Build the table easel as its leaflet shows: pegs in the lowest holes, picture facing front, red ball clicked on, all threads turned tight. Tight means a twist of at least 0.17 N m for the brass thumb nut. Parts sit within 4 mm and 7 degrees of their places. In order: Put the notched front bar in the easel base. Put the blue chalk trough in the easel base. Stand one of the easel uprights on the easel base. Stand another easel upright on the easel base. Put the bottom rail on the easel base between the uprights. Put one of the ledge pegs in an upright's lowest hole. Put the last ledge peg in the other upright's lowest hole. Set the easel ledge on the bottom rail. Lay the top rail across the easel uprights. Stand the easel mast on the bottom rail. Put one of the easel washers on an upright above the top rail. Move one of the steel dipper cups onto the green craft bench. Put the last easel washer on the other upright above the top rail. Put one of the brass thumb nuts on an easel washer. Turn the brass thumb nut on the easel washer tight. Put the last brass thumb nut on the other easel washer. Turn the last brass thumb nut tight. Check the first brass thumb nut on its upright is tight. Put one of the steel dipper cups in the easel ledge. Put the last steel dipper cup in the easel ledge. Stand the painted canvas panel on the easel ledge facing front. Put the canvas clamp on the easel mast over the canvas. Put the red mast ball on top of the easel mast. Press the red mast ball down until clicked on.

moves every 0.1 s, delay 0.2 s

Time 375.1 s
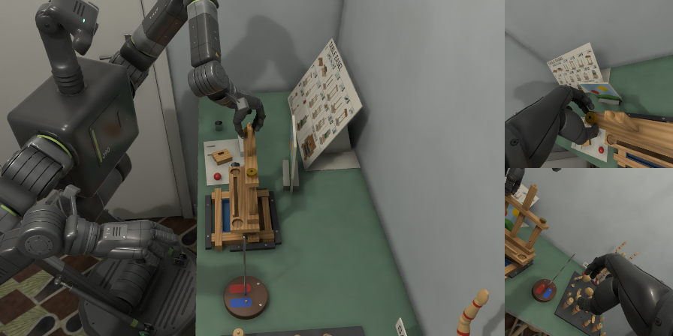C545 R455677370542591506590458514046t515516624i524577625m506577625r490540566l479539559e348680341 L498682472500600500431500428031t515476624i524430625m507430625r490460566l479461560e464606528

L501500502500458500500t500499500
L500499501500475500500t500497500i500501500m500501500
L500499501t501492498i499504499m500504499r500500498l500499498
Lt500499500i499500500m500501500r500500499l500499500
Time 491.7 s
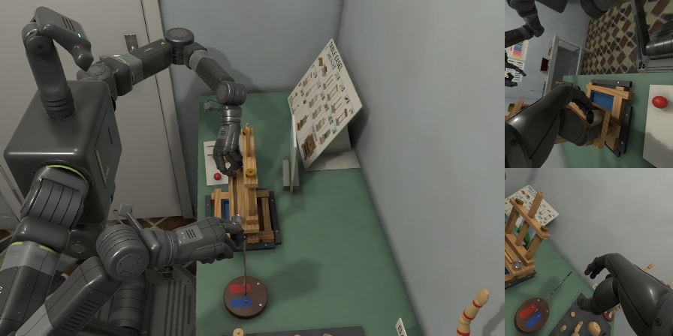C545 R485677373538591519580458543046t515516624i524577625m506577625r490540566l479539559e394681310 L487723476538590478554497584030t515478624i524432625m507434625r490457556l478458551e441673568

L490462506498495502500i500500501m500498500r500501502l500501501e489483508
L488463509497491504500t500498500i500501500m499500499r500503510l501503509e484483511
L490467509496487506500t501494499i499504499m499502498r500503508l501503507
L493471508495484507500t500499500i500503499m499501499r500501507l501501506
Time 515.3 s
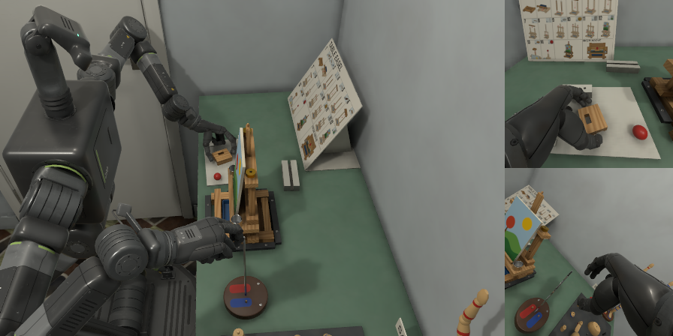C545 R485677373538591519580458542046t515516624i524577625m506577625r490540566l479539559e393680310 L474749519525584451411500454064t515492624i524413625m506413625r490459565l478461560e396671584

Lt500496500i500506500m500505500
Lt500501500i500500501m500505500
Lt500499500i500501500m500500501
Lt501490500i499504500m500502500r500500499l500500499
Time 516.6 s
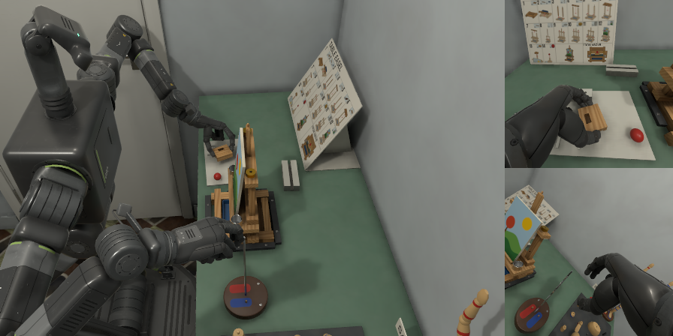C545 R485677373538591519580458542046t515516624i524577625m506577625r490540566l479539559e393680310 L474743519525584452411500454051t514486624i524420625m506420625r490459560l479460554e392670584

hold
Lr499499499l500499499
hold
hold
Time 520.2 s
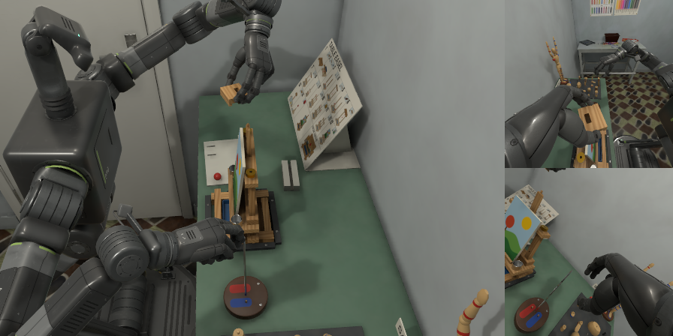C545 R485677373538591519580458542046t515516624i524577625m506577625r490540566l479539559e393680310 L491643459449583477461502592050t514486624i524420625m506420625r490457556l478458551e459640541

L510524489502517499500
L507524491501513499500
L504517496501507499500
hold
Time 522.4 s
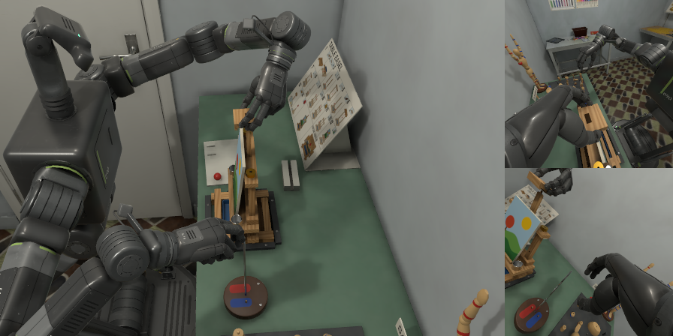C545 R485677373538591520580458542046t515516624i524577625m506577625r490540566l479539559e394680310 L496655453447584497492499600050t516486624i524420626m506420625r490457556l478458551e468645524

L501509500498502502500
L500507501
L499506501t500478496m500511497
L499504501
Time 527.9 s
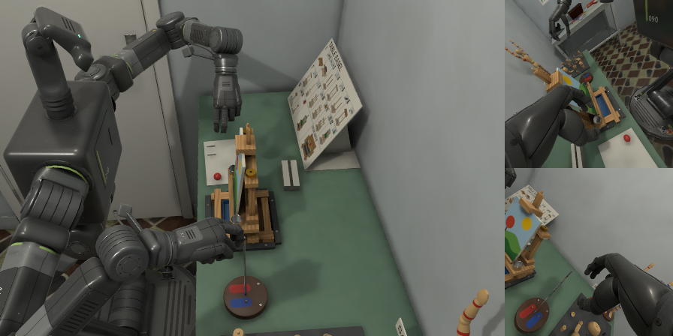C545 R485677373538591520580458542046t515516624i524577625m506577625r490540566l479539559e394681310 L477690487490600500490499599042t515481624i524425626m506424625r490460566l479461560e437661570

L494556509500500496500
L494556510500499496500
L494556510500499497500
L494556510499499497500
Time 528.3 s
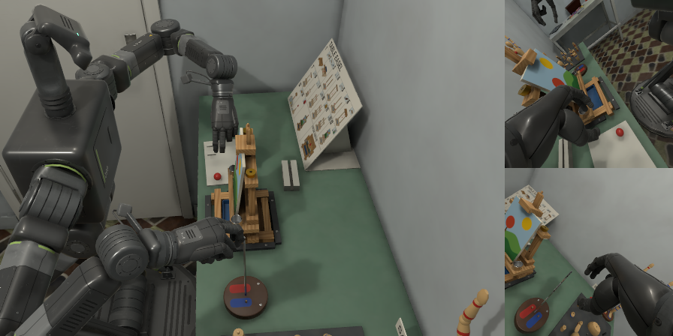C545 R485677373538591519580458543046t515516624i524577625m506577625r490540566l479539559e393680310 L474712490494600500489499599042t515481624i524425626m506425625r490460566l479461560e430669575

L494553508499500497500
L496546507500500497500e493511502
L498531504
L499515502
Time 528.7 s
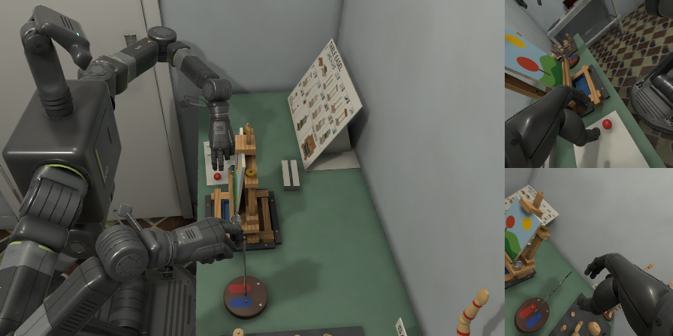C545 R485677373538591519580458542046t515516624i524577625m506577625r490540566l479539559e393680310 L472734494499600499488500599042t515481624i524425626m506424625r490460566l479461560e424676577

hold
hold
hold
hold
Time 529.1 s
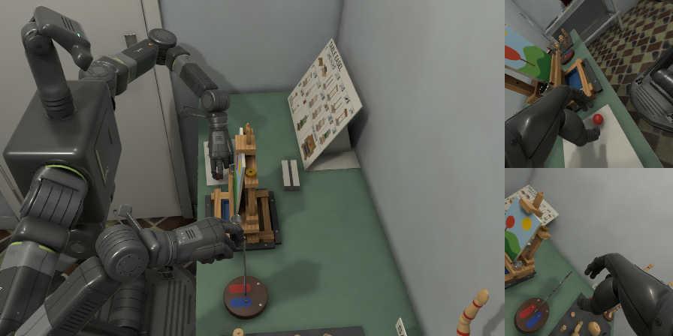C545 R485677373538591519580458542046t515516624i524577625m506577625r490540566l479539559e393680310 L471742495500600500488500599042t515481624i524425626m506424625r490460566l479461560e423678577

L501500500
L502500500
hold
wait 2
L500508500500499500500
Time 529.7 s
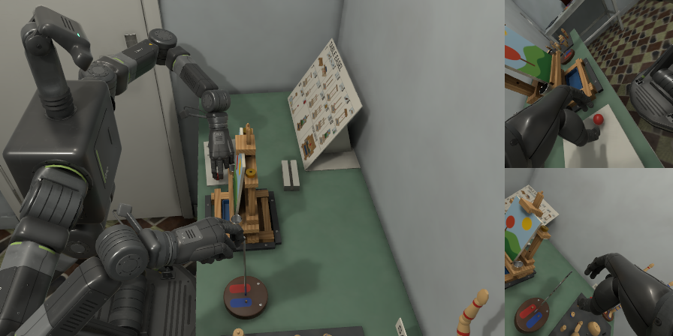C545 R485677373538591519580458542046t515516624i524577625m506577625r490540566l479539559e393680310 L472742495500600500488500599042t515481624i524425626m506425625r490460566l479461560e424678577

L500516500
L499519500
L500514500
L500508500
hold
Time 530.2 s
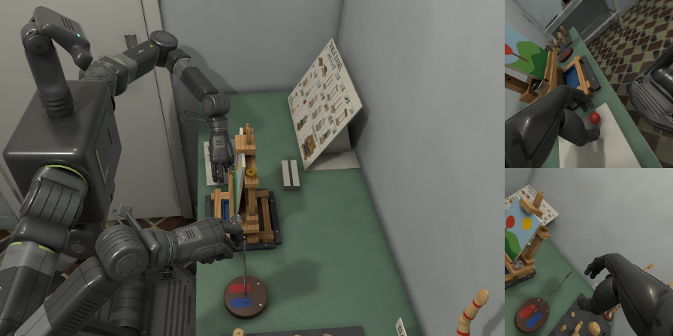C545 R485677373538591519580458542046t515516624i524577625m506577625r490540566l479539559e393680310 L472747495500600500487500599042t515481624i524425626m506424625r490460566l479461560e424680577

hold
Lt500497500i500504500m500503500
Lt500495500i500506500m500505500
Lt500495500i500506500m500505500
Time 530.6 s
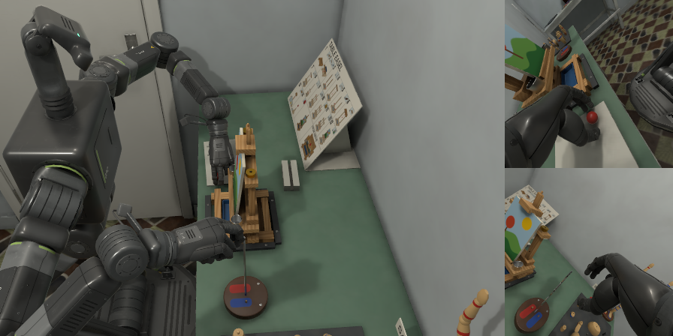C545 R485677373538591519580458542046t515516624i524577625m506577625r490540566l479539559e393680310 L472749494500600500487500599042t515481624i524425626m506425625r490460566l479461560e424681576

Lt500495500i500506500m500505500
Lt500496500i500506500m500505500
Lt500496500i500506500m500505500
Lt500496500i500506500m500505500
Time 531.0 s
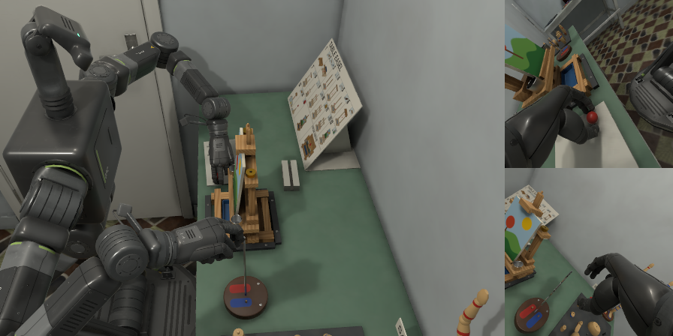C545 R485677373538591519580458542046t515516624i524577625m506577625r490540566l479539559e393680310 L472749494500600500487500599028t515475624i524433626m506431625r490460566l479461560e424681576

Lt500496500i500506500m500505500
Lt500501500i500501499m500505500
Li499500499m500505500
Lt500496499i499504499m500500499
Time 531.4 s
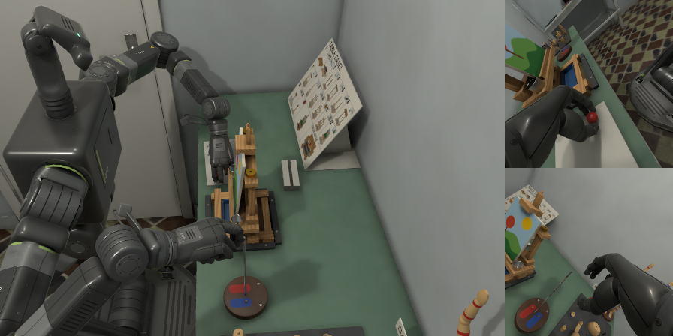C545 R485677373538591519580458542046t515516624i524577625m506577625r490540566l479539559e393680310 L472749494500600500487500599020t515473625i525438626m506437625r490460566l479461560e424681576

Lt501487497i499508498m500502498r500500498l500500499
Lt501481495i499510497m500505497r500500497l501500497
Lr500500497
L500499500t503484496i498510497m500506498r500500497l501499497
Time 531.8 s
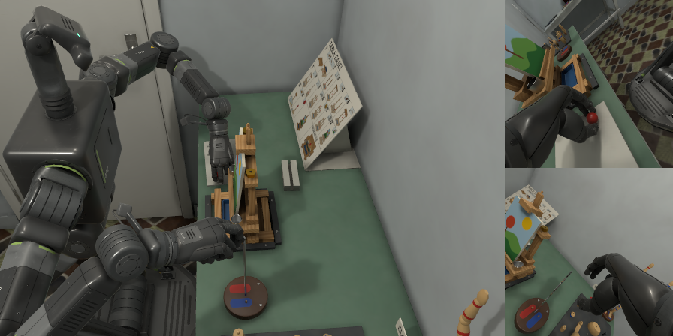C545 R485677373538591519580458542046t515516624i524577625m506577625r490540566l479539559e393680310 L472749494500600500487500599019t514472624i524439626m506439625r490460565l478461559e424681576

L500493500r500500497
L500485500r500500497l500500498
L501476501r500500497l500500498
L500472501
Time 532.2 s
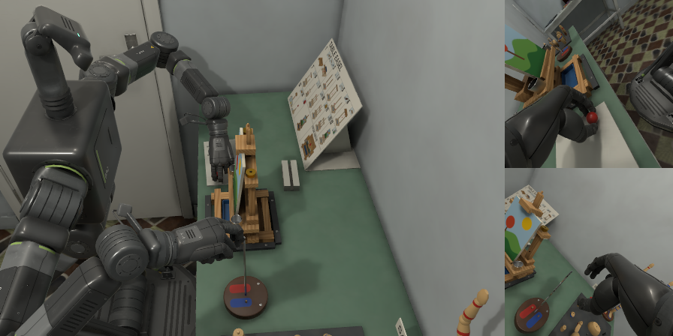C545 R485677373538591519580458542046t515516624i524577625m506577625r490540566l479539559e393680310 L472748494500600500487500599018t514472624i525439626m507439625r490460561l479460556e424681576

L500480501r500499497l500499498
L500491500
hold
Lt504484496r500499499l500499498
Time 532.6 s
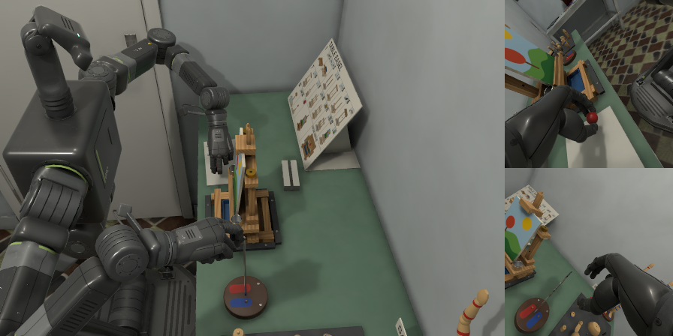C545 R485677373538591519580458542046t515516624i524577625m506577625r490540566l479539559e393680310 L471739495500600500487500599018t514472624i525439626m507439625r490459558l479460553e423678577

hold
hold
L501486497i498511497r499499499
L502471493
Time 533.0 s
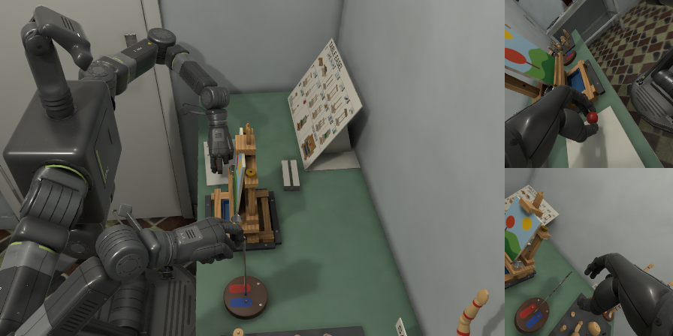C545 R485677373538591519580458542046t515516624i524577625m506577625r490540566l479539559e393680310 L472739495500600500487500599018t515472624i525439626m507439625r490458557l478459551e423678577

L504456489500501501500e511485497
L504449487500502501500e514481496
L505445486
L504444486500502500500
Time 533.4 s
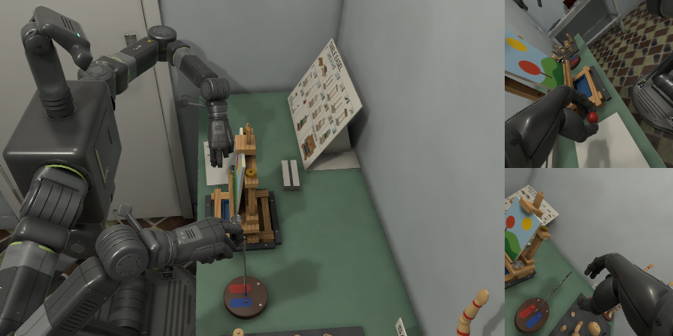C545 R485677373538591519580458542046t515516624i524577625m506577625r490540566l479539559e393680310 L472727492500600500488500599017t515472624i525439626m507439625r490458556l478458551e425675577

L504445487t503483495i497512496r500499500
L504445487500502501500
L505445487
L505445486500502500500e519476487
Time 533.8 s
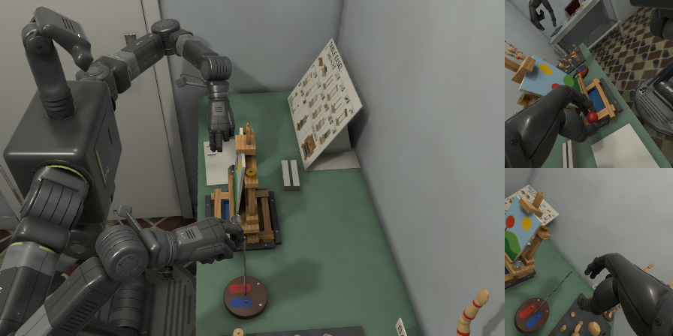C545 R485677373538591519580458542046t515516624i524577625m506577625r490540566l479539559e394681310 L474706486500600500490500599017t515472624i525439626m507439625r490457556l478458551e431668574

L504446487500502500500
L504445487
L506446486500501501500
L509447484500502500500
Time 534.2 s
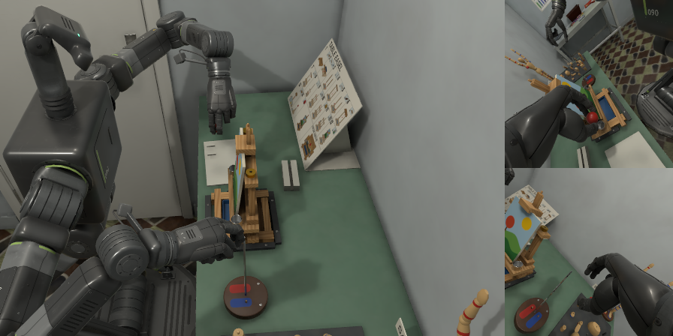C545 R485677373538591519580458542046t515516624i524577625m506577625r490540566l479539559e393680310 L476684481499600500493500600017t515472624i525439626m507439625r490457556l478458551e439659569

L515451480e523472472
L523456477500501500500e524471467
L530463473500501500500
L534470470t504482494i497513495
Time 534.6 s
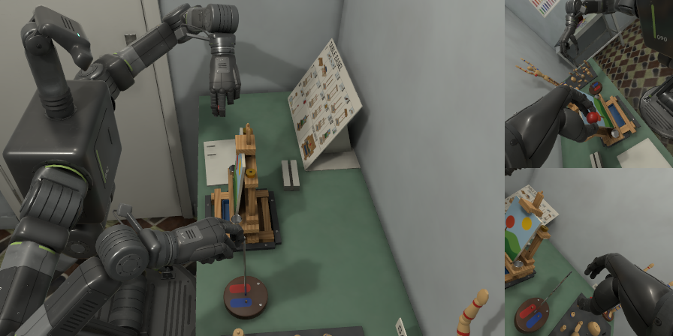C545 R485677373538591519580458542046t515516624i524577625m506577625r490540566l479539559e393680310 L480664474499600500495500600017t515472624i525439626m507439625r490457556l478458551e447649560

L534478464500500499500t504481494
L531486461500498498500t504479493i497514494m499507497
L522498467t504478493i497515494
L513508478499498498500e509498482
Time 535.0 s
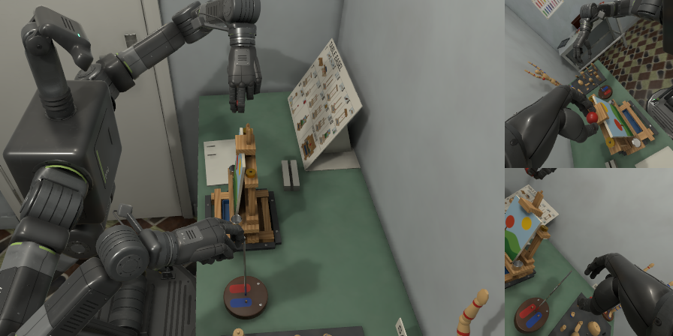C545 R485677373538591519580458542046t515516624i524577625m506577625r490540566l479539559e393680310 L493653461499600500495500600017t515472624i524439626m507439625r490457556l478458551e457641545

L506510490
Lt504484496i498512496m500503499r500500499
L500500501500500499500
Lt503484496
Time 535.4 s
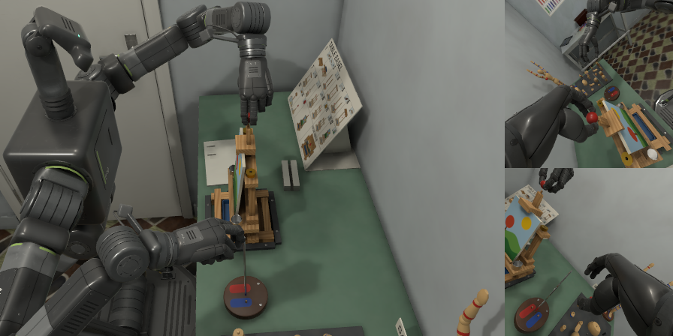C545 R485677373538591520580458542046t515516624i524577625m506577625r490540566l479539559e394680310 L498656452501600500493500600017t515472624i524439626m506440625r490457556l478458551e462639536

hold
L499499501
hold
hold
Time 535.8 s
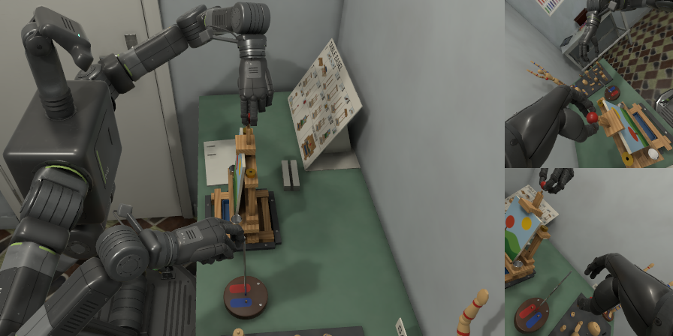C545 R485677373538591520580458542046t515516624i524577625m506577625r490540566l479539559e394680310 L498656452501600500493500600018t516472625i524439626m506440625r490457556l478459551e462639535

hold
hold
L499502502
L499504502499501500500
L499506502
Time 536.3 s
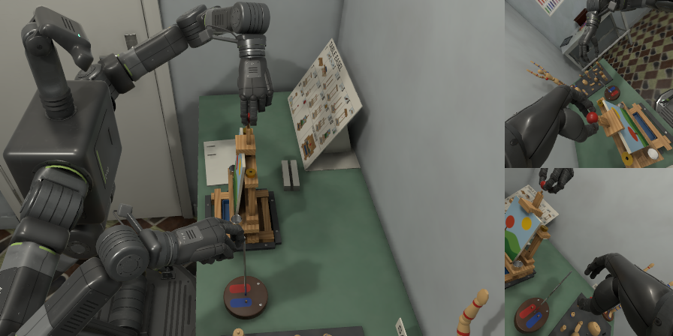C545 R485677373538591520580458542046t515516624i524577625m506577625r490540566l479539559e394680310 L498656452501600500493500600018t515472625i524439626m506440625r490457556l478459551e462639536

L499505502
L499505501
L499504501
L500503501
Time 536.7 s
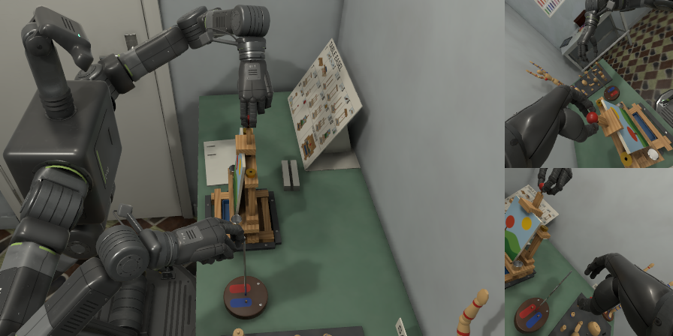C545 R485677373538591520580458542046t515516624i524577625m506577625r490540566l479539559e394680310 L498658452501600500494501600018t515472625i524439626m506439625r490457556l478459551e462641537

hold
hold
hold
hold
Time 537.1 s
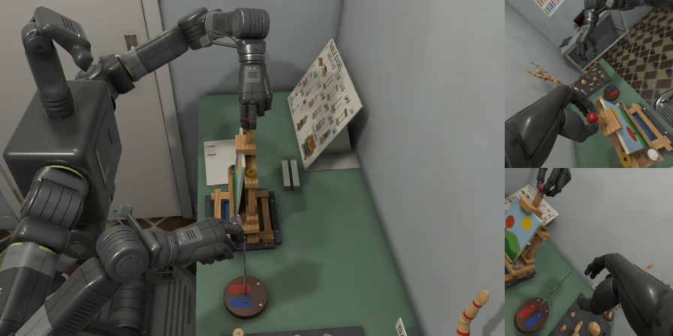C545 R485677373538591520580458542046t515516624i524577625m506577625r490540566l479539559e394680310 L498659452501600500494501600017t515472625i524439626m506439625r490457556l478459551e462642537

hold
L499500501
L498500502
hold
Lt502482495i497514495m500504499
Lt502484495i497513495m500503499
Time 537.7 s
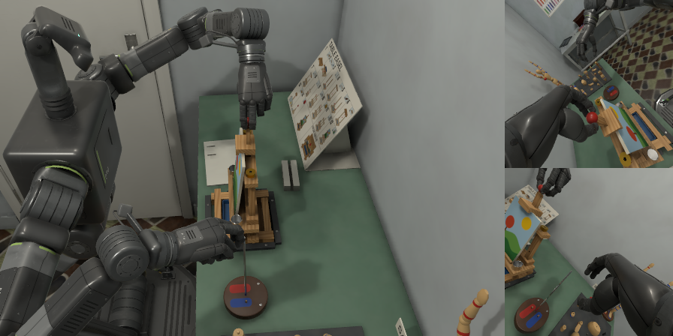C545 R485677373538591520580458542046t515516624i524577625m506577625r490540566l479539559e394680310 L498659453501600500494500600017t515472625i524439626m506439625r490457556l478459551e462642537

hold
L500500501t502488497i499510497m500503499
Lt501496499i500503499m500501500
Lt500501500i500499500m500499500
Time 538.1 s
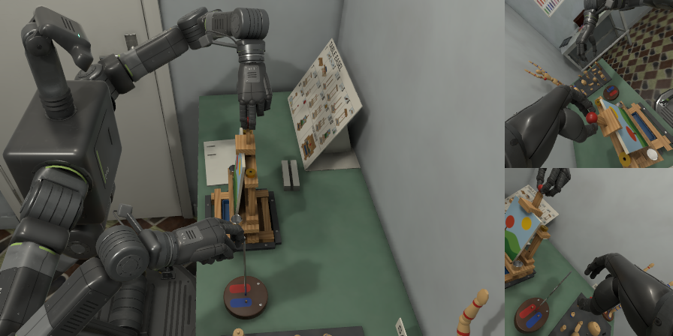C545 R485677373538591520580458542046t515516624i524577625m506577625r490540566l479539559e394680310 L498659453501600500494501600017t514472624i523439626m506439625r490457556l478459551e462642537

Lt500501500i499498500m500499500
Lt500502500i500498500m500498500
Li500498500m500497500
Lt501505500i500494500m500494500r500501501l500501501
Lt501503500i500494500m500494500r500501502
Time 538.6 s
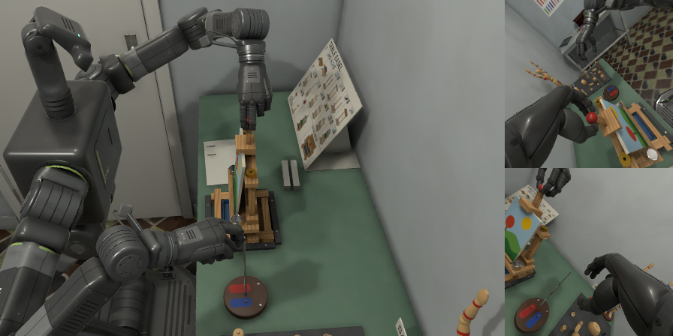C545 R485677373538591520580458542046t515516624i524577625m506577625r490540566l479539559e394680310 L498659453501600500494500600022t514474624i524436626m506437625r490457556l478459551e462642537

Lt501501500r500502506l500501504
Lr500501504l501501504
Ll501501506
Lr500500502
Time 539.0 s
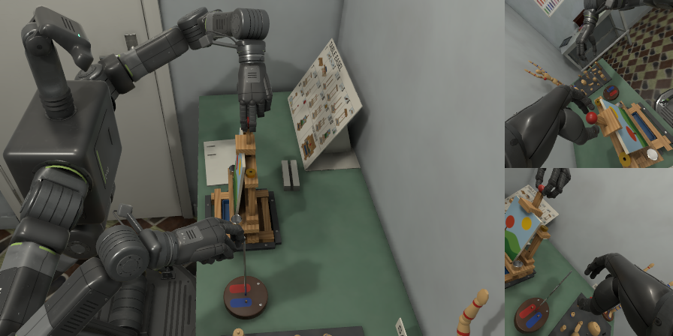C545 R485677373538591520580458542046t515516624i524577625m506577625r490540566l479539559e394680310 L498659452501600500494500600031t515477624i524430626m506431625r490459560l478460553e462642537

L500498501l501500504
L499493501r500500502l500500502
L499487502r500500502l500500501
L499484503r500500502
